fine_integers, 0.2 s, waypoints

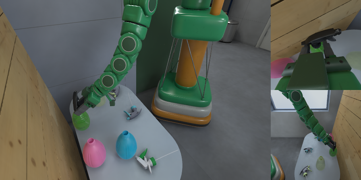R 501 706 133, 68 35 -65, 45 -89 -1, 47. Camera 113 1118 619, 22 -77 -60, -96 -27 0
50126,70619,13316,-26155,-6108,-11966,4729

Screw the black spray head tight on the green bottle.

49976,70493,13532,-26162,-6108,-11953,4729
